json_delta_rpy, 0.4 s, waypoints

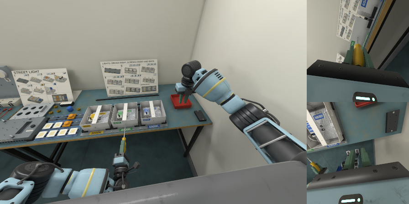R 558 -259 217, 0 1 -100, 0 -100 -1, 20. L 420 123 45, 100 -1 0, 0 -8 -100, 25. Base. Head -8 42. Camera 113 -12 638, 74 -10 -67, -14 -99 0

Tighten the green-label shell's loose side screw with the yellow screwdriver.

{"right": {"position": {"x": -0.6, "y": 0.2, "z": 1.1}, "rotation": {"roll": 0.0, "pitch": -0.1, "yaw": 0.0}}, "left": {"position": {"x": -9.7, "y": -0.3, "z": -0.5}, "rotation": {"roll": -51.3, "pitch": 0.0, "yaw": 0.1}, "grip": 0.00}, "head": {"pan": -0.1, "tilt": -0.1}}
